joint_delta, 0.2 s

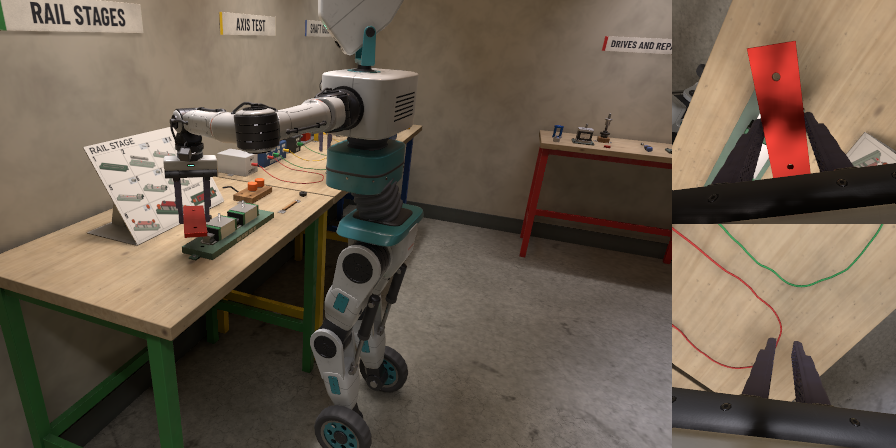R joints 97 78 -101 107 90 -86 -101, 405 -414 122, 0 0 -100, -77 -64 0, 22. L joints 80 92 -86 115 87 -84 -22, 343 451 107, 0 1 -100, 72 70 1, 56. Torso joints 392. Base. Camera -499 1332 588, 40 -83 -38, -89 -45 5

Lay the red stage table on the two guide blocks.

R500501500500500501499500 L504459523558507473472490 B500500500
